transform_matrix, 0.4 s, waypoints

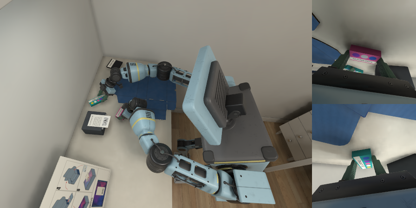R 784 -262 21, 50 35 -79, -64 77 -7, 45. L 619 -160 21, 52 -17 -84, 31 95 0, 79. Base. Camera 470 298 863, -7 -55 -83, -99 -5 11
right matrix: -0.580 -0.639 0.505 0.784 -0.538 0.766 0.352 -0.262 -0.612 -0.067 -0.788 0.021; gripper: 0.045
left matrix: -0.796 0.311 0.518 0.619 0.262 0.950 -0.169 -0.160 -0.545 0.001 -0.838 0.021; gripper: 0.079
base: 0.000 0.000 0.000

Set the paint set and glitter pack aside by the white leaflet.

right matrix: -0.582 -0.639 0.503 0.784 -0.538 0.766 0.352 -0.262 -0.610 -0.066 -0.789 0.020; gripper: 0.036
left matrix: -0.797 0.312 0.518 0.619 0.262 0.950 -0.170 -0.158 -0.545 0.000 -0.838 0.033; gripper: 0.068
